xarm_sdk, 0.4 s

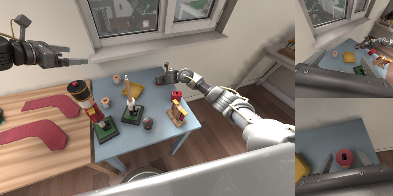R 732 -229 39, 72 12 -68, 16 -99 0, 70. L 593 184 362, 62 -62 -48, -74 -67 -8, 110. Base. Camera 125 -15 609, 61 -13 -78, -20 -98 0
right.set_servo_cartesian([731.9, -228.6, 38.5, 179.8, -46.9, 9.6])
right.set_gripper_position(541)
left.set_servo_cartesian([592.9, 183.8, 362.0, -170.3, -61.0, -56.4])
left.set_gripper_position(850)
base.move(0.0, 0.0, 0.0)

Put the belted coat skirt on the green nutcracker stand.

right.set_servo_cartesian([734.6, -228.9, 32.6, 179.7, -47.1, 9.6])
right.set_gripper_position(232)
left.set_servo_cartesian([592.4, 183.6, 362.3, -170.2, -61.0, -56.5])
base.move(-0.1, 0.0, 0.0)
